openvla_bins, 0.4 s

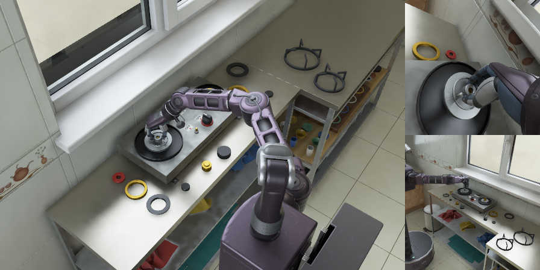R -161 9 1529, 0 67 74, -100 2 -1, 20, tips 13 20 104, 20 52 105, 5 53 105, -9 36 47, -18 35 42. Base. Camera 1232, 0 -67 -74

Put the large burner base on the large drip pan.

128 128 128 128 128 128 68 126 111 132 130 138 131 128 136 131 128 128 128 128 128 128 128 128 128
